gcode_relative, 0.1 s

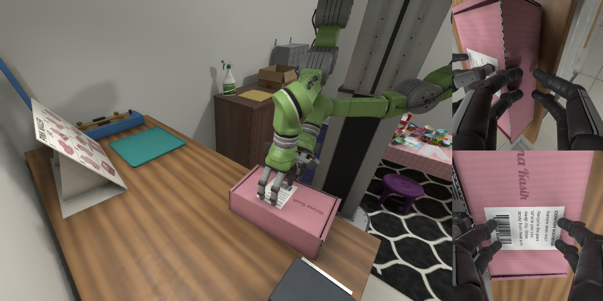R 627 -94 877, 2 0 -100, 100 1 2, 85, tips 19 -50 147, 18 51 147, -18 50 147, -18 -50 147. L 516 -97 847, 64 2 -77, -77 -2 -64, 13, tips 18 14 147, 18 -15 146, -18 -14 146, -18 14 146. Base. Camera 1057 73 1287, -65 -54 -54, -63 77 -1

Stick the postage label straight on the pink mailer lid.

T1 G91 G1 X0.3 Y0.8 Z1.9 A0.0 B0.0 C0.0 S73.9
T1 M100 (thumb) 0.0 5.6 -0.1
T1 M100 (index) 0.0 -8.1 0.0
T1 M100 (middle) 0.0 -7.1 0.0
T1 M100 (ring) 0.0 7.9 -0.2
T2 G91 G1 X-4.8 Y7.8 Z6.8 A0.0 B1.1 C0.0 S18.2
T2 M100 (index) 0.0 1.0 0.0
